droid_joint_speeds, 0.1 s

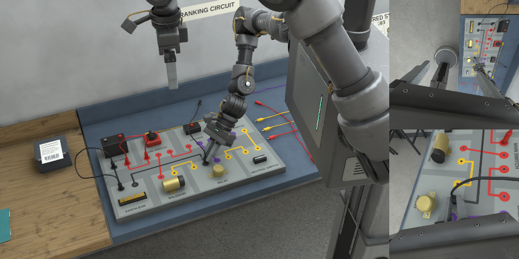R joints 31 71 -101 117 17 -24 54, 345 -336 59, 54 36 -76, 55 -83 0, 13. L joints 153 -16 -130 81 -30 67 -157, 449 -79 590, 0 0 -100, 0 -100 0, 110. Torso joints 934. Base. Camera 470 828 1135, -6 -78 -63, -99 12 -5

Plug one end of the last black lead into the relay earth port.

[0.00, 0.00, 0.00, 0.00, 0.00, 0.00, 0.00, 1.00, 0.00, 0.00, 0.00, 0.00, 0.00, 0.00, 0.00, 0.00, 0.000, 0.000, 0.000, 0.00]
